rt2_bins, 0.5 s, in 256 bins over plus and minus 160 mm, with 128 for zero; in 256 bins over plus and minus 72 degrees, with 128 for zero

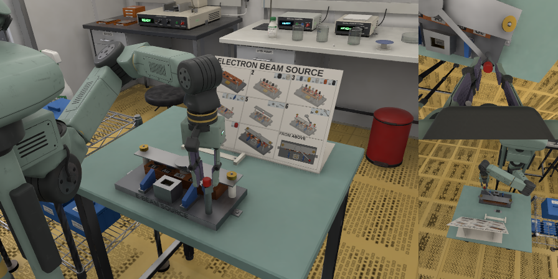R 446 -268 127, 0 0 -100, 26 -97 0, 29. Base. Camera -97 -651 595, 72 49 -49, 54 -84 -5

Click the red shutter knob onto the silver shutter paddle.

0 126 132 158 128 128 128 108 128 128 128
